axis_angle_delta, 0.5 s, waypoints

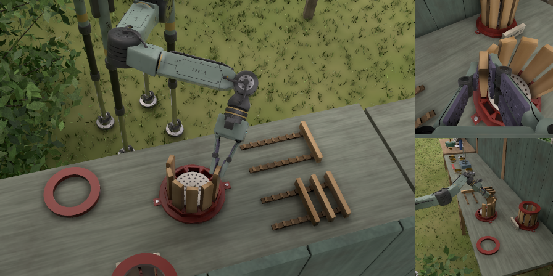R 875 -206 969, 48 -69 -54, -83 -56 0, 13. Base. Camera 1361 -658 2058, -44 37 -82, 59 81 5

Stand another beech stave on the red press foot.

position: 0.0 0.1 -2.3; gripper: 0.0
base: 0.0 0.0 0.0
